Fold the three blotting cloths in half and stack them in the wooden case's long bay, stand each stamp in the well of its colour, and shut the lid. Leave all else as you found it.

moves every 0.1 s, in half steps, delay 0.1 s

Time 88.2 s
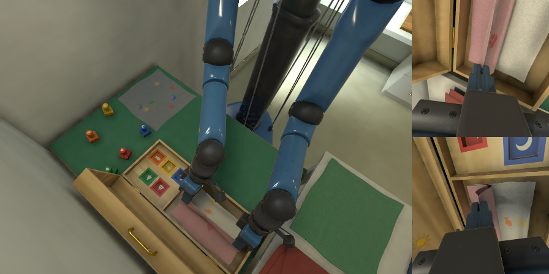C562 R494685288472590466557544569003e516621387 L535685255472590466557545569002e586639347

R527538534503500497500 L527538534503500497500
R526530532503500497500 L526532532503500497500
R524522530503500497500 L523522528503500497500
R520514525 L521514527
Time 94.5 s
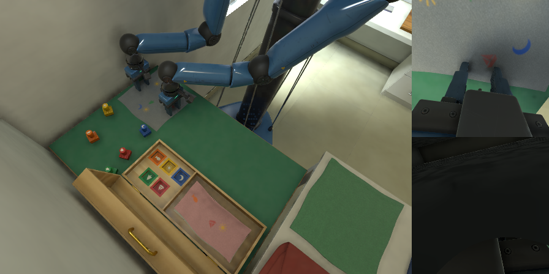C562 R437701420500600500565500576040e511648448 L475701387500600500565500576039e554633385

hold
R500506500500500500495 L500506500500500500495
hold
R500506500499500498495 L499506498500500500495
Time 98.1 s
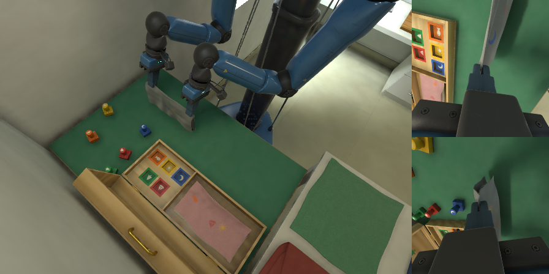C562 R458668392479595476561532572002e523649453 L496668360479595476561532572002e581645381

R564486416493500504500 L563488418493500504500
R562490416494500502500 L565490417494500502500
R562492416494500502500 L565490417494498502500
R564492416497498503500 L565490417
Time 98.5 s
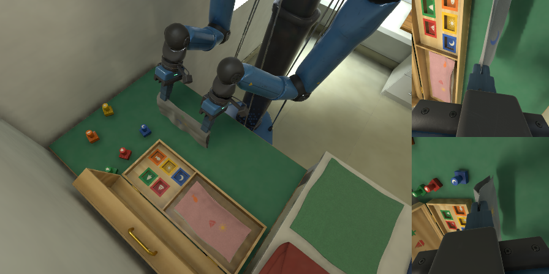C562 R472665374476593472560537571002e520649451 L510665341475593472560537571002e592648380

R564490416497498503500 L565490417496500501500
R564490416496500501500 L565490417495500504500
R564492416496500501500 L565492417494498502500
R564492416497500503500 L563490418494498502500
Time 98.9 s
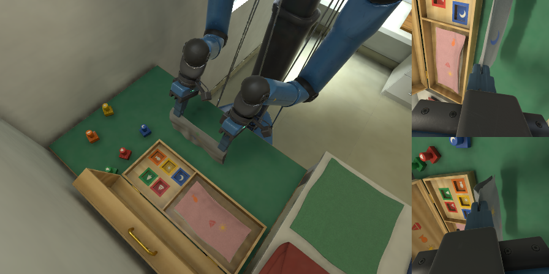C562 R486663355474592469559540570002e518648441 L524663323473591470559541570002e598648379

R562490416495500504500 L563490418494498502500
R564490416 L565490417
R564490416497498503500 L565490417496500501500
R562490416497498503500 L563490418495500504500
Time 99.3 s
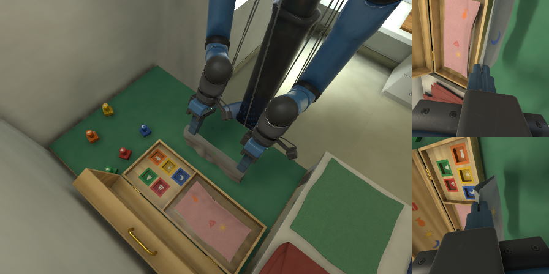C562 R499661337472590467558543569002e519645426 L538661305472590467558544569002e599648377

R556492416496500501500 L557490420495498504500
R546492417496500501500 L546490419496498501500
R527492418497500503500 L526494421496498499500
R505496421497500503500 L506496423
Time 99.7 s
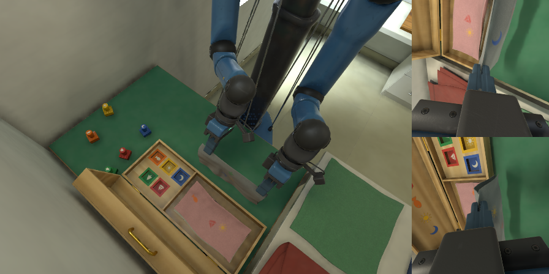C562 R511659318471589465557546568002e523639411 L550659286470588464556547568002e598647370

R478498421 L481496424498500501500
R458498423 L460498424
R446500425 L446500427
R437502425 L440500426
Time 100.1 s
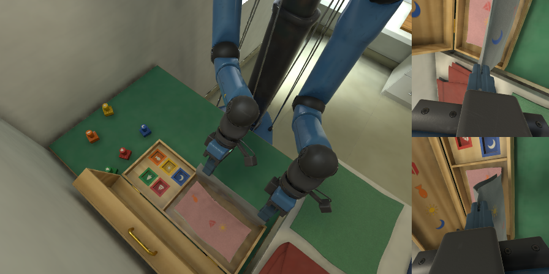C562 R508658301469588464556547568002e523631398 L547658269470588463556547568002e593643356

R435500426 L438498427
R438500427 L440498428
R440504428 L443502432
R445510435 L448510439
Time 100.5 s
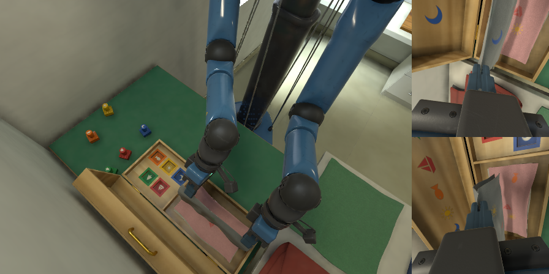C562 R495659285469588464556547568002e517619385 L534659253470588463556547568002e584636342

R461524455 L464526457
R478542477 L480540477
R493550498 L495548497
R505550511500500500500 L506550513
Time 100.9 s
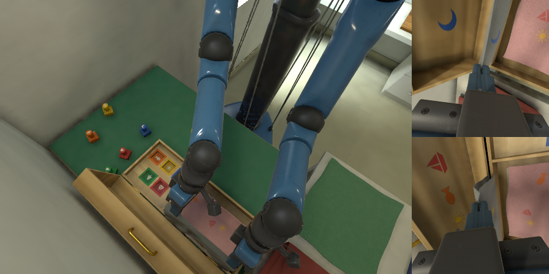C562 R486665274470588464557547568002e513607375 L525664243470588463556547568002e579629334

R516550524 L518548524500500500500
R525544532501500498500 L526546532501500498500
R528544535 L528542535503500497500
R528542535502500499500 L528542535
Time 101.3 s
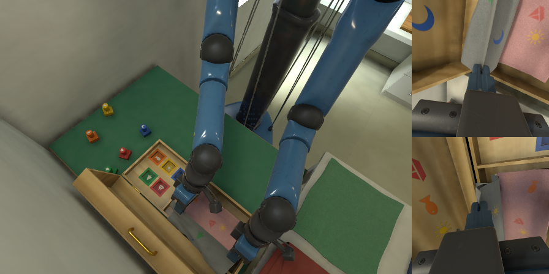C562 R490675279470589465557546568002e514612378 L529675247470588464556547568002e582634339

R528544535504500499500 L527542534504500499500
R527544534 L530544535
R527542534501500498500 L530544535501500498500
R528542535503500497500 L527542534503500497500
